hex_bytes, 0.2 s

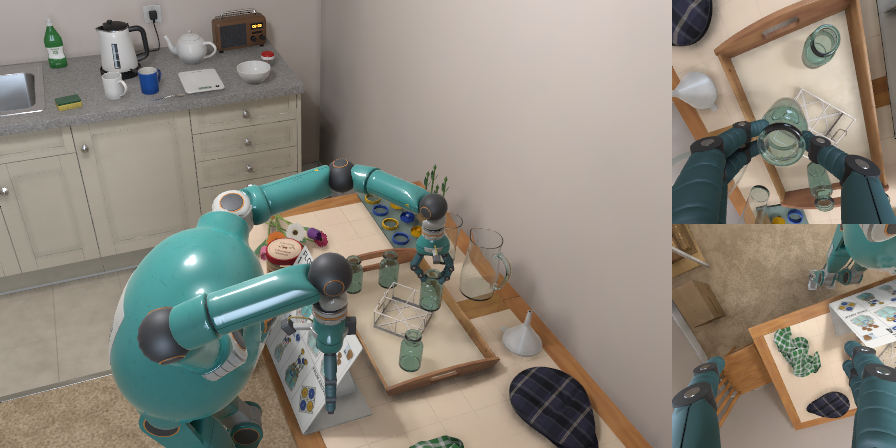R 10 949 832, 0 100 0, -7 0 100, 126, tips 0 -75 146, 12 74 147, -12 74 147. L 298 1226 1424, 9 100 -2, -100 9 3, 31, tips 0 24 145, 12 -24 146, -12 -25 146. Base. Camera 1454, 1 59 80, 100 -2 0

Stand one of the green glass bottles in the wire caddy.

8008008008008008000008008008008008008008008008007F296389981280F90DDEC800800800800800800800800800800800800
